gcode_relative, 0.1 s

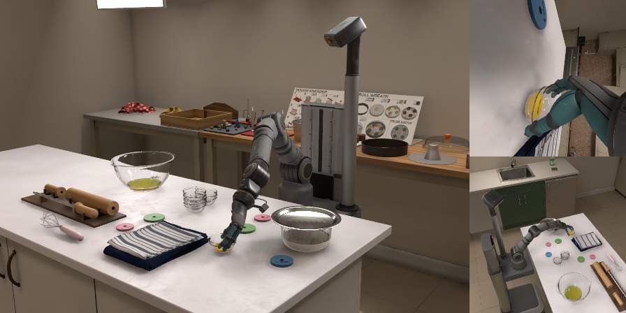R 651 149 29, 41 -44 -79, 73 68 0, 72, tips 15 -5 104, 18 79 105, 3 81 105. Base. Camera 1689 1072 614, -74 -63 -24, -64 77 -2

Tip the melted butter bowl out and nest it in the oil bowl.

G91 G1 X0.0 Y0.0 Z0.0 A0.0 B0.0 C0.0 S57.6
